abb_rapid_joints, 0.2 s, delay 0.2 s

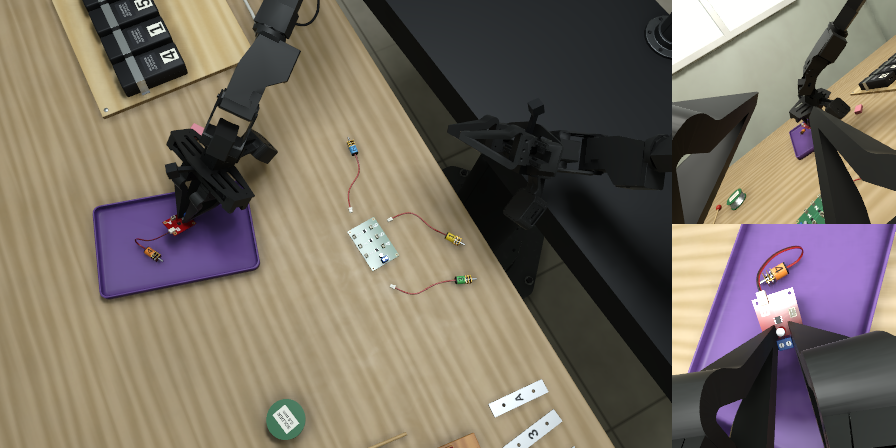R joints 33 52 60 -23 31 -140, 651 -139 826, 62 17 -76, 17 -98 -7, 9. L joints 79 29 120 -135 80 -73, 297 16 984, 82 -53 22, -20 -63 -76, 40. Camera 652 231 1661, -21 -27 -94, -85 53 4
T_ROB_R: MoveAbsJ [32.6,52.3,60.1,-22.7,30.7,-140.1], vmax, fine, tool0;
T_ROB_R: g_MoveTo 9.3;
T_ROB_L: MoveAbsJ [78.7,28.8,119.6,-134.5,80.4,-73.4], vmax, fine, tool0;
T_ROB_L: g_MoveTo 39.9;

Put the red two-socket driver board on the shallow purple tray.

T_ROB_R: MoveAbsJ [32.6,54.3,60.7,-23.6,29.1,-139.2], vmax, fine, tool0;
T_ROB_R: g_MoveTo 0.0;
